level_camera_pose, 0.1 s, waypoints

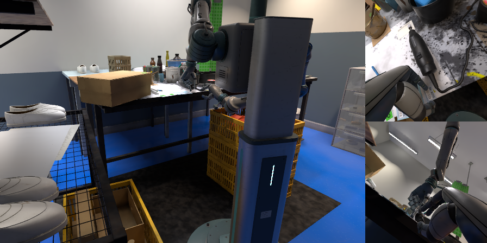R 125 272 1353, -59 34 73, -22 -94 26, 22, tips 15 29 122, 24 66 123, 6 66 123, -9 31 79, -19 33 70. L 68 257 1427, 32 88 -36, 61 -48 -63, 12, tips 15 -28 122, 15 -72 123, 6 -37 87, -9 -31 78, -18 -32 70. Camera 1083, 0 32 95, 100 -1 0
R531568588441534573478406526022t500500500i500500500m500500500r500500500l500500500 L517564607532588464561452437012t500500500i500500500m500500500r500500500l500500500

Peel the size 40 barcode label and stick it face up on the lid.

Rt500499501 L518565606532587463561451438008i501508499m500501500r500501500l500500501
